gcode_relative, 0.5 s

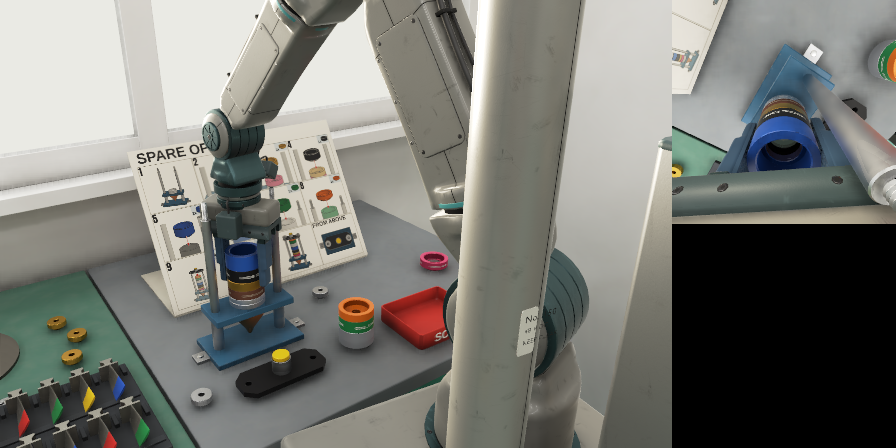R 468 158 123, 0 0 -100, -70 -71 0, 55. Camera -319 378 541, 83 -40 -39, -44 -90 -1

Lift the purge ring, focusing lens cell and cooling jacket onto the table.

G91 G1 X-0.1 Y0.2 Z34.2 A0.0 B0.0 C0.0 S45.1
